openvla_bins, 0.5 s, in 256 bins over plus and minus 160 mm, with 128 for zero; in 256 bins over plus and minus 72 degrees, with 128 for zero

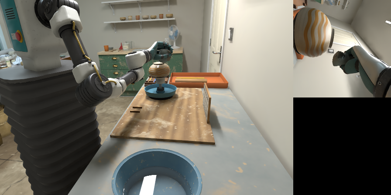R 124 -228 981, 99 6 15, -7 -71 70, 0, tips 15 47 121, 23 59 125, 4 56 125, -13 51 122, -28 54 109. Base. Camera 412, -5 -93 -36

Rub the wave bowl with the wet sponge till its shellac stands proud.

158 128 133 111 113 144 0 128 128 128 128 128 128 128 128 128 128 128 128 128 128 128 128 128 128
